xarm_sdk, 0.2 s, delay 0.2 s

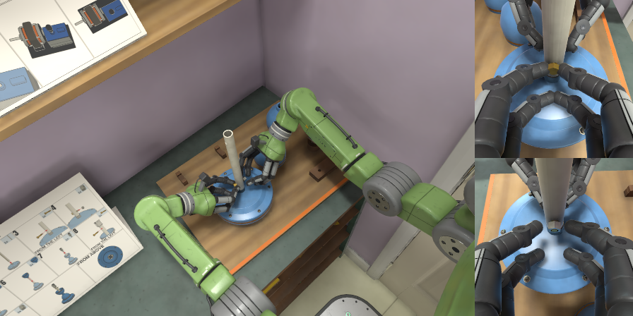R 558 -33 965, 4 73 -69, 100 -4 1, 23, tips 19 -19 147, 18 20 147, -18 19 147, -18 -19 146. L 561 33 960, -5 -83 -56, -100 4 2, 6, tips 18 10 146, 18 -12 146, -18 -4 145, -18 5 144. Base. Camera 130 231 1786, 50 -28 -82, -63 -77 -12
right.set_servo_cartesian([558.0, -32.6, 965.3, 179.2, -46.6, 88.0])
right.set_gripper_position(153)
right.move_thumb(18.5, -19.2, 146.7)
right.move_index(18.4, 19.6, 146.5)
right.move_middle(-18.4, 19.0, 146.6)
right.move_ring(-18.4, -19.3, 146.5)
left.set_servo_cartesian([561.4, 33.0, 959.8, 177.7, -56.1, -90.3])
left.set_gripper_position(41)
left.move_thumb(18.0, 10.1, 145.9)
left.move_index(18.4, -11.9, 146.4)
left.move_middle(-18.4, -3.9, 144.7)
left.move_ring(-18.4, 5.2, 144.4)
base.move(0.0, 0.0, 0.0)

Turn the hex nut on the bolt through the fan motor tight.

right.set_servo_cartesian([563.0, -32.3, 966.2, 139.0, -38.8, 116.3])
right.set_gripper_position(97)
right.move_thumb(18.5, -16.2, 145.7)
right.move_index(18.4, 15.6, 145.5)
right.move_middle(-18.4, 15.0, 145.6)
right.move_ring(-18.4, -15.9, 145.5)
left.set_servo_cartesian([555.7, 33.1, 961.6, 137.3, -47.1, -58.2])
left.set_gripper_position(0)
left.move_thumb(18.9, -18.3, 128.7)
left.move_index(19.4, 30.9, 115.5)
left.move_middle(-18.4, 32.0, 117.6)
left.move_ring(-18.4, -30.9, 118.3)
base.move(-0.2, 0.1, 0.0)
